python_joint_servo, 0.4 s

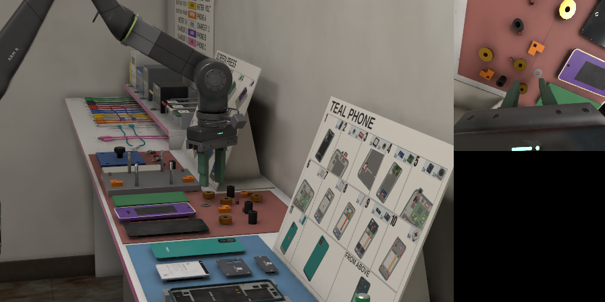R joints 7 47 72 0 61 54, 621 -132 56, 0 1 -100, -88 -48 0, 35. Torso joints 354. Base. Camera 206 -1673 498, 27 93 -23, 96 -28 1
arm.servo_j([0.120, 0.826, 1.257, 0.008, 1.059, 0.943])
arm.gripper.move(0.035)
torso.move(0.354)
base.move(0.000, 0.000, 0.000)

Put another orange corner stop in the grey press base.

arm.servo_j([0.218, 0.873, 1.163, 0.001, 1.105, 1.343])
